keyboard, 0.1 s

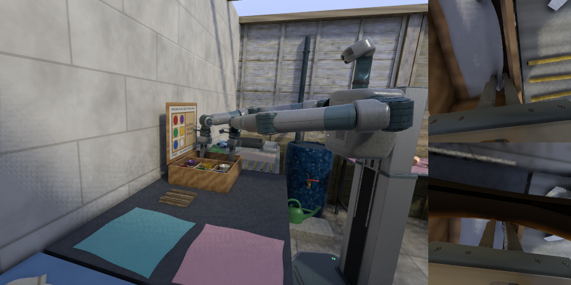R -58 376 1297, -7 100 2, 30 0 95, 18. L 115 375 1244, -6 100 2, 30 0 95, 18. Base. Camera 409, 1 19 98, 100 -4 0

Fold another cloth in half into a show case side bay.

R> r3 L> d1 r4 s1
